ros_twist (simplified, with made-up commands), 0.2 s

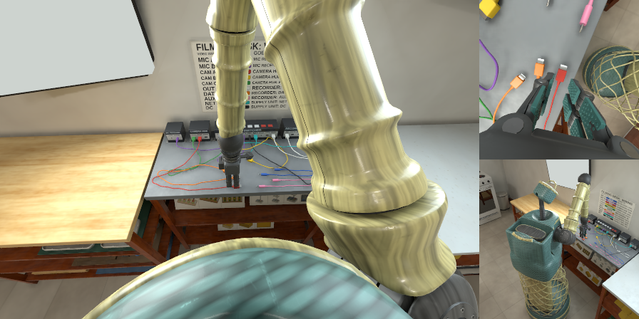R 545 -186 58, 1 0 -100, -94 33 -1, 28. Base. Head -24 49. Camera 121 -32 703, 60 -27 -75, -40 -91 0

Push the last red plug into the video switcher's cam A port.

twist: {linear: {x: -0.001, y: 0.000, z: -0.121}, angular: {x: 0.00, y: 0.00, z: 0.00}}
gripper: {position: 0.028}
cmd_vel: {linear: {x: 0.000, y: 0.000}, angular: {z: 0.00}}
head: {pan: 0.00, tilt: 0.00}
